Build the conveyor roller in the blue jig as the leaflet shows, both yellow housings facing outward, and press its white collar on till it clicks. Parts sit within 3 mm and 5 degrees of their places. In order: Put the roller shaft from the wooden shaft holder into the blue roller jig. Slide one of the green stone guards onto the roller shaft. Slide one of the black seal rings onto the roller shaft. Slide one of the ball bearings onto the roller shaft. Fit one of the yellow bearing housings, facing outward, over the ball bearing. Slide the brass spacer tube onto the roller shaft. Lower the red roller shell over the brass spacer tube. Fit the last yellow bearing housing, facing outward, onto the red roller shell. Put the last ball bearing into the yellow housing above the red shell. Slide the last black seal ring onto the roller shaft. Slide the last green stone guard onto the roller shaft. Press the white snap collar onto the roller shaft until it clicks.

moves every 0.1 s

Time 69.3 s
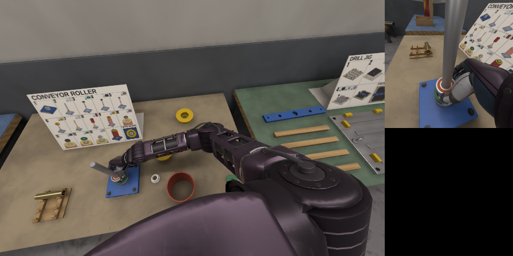C558 R418652282472583451413500549026t511511604i512564605m505537553r491536547l482535543e517603302

R499502499
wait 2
Rt502518497i502482496
Rt501506499i501494499
Rt500499500i500501500
Rt500497500i500503500
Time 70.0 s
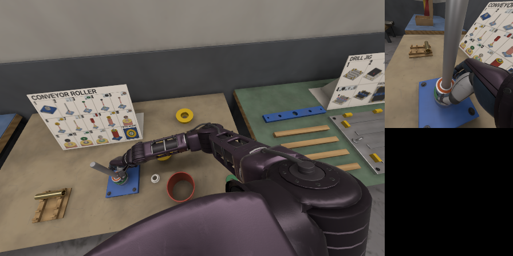C558 R418653282472583451413500549029t511509604i512565605m505537553r491536547l482535543e516603302

Rt500495500i500505500
R500500499t501493500i501509500m500499504r500500501l500500501
Rt501496500i500507500m500498506r500499505l500498505
Rt501499500i500504500m500499507r500500504
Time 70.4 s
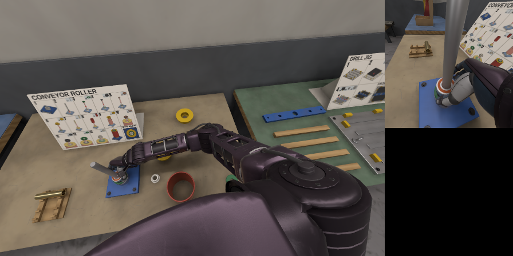C558 R418653282472583451413499549038t512504604i513573605m505536557r491535550l482534546e516604302

R500499500m500500505r500499503l500499502
R502492503m500501504r500500502l501500501
R504485508t500501500l501500501
R508480514r500500502e508485516
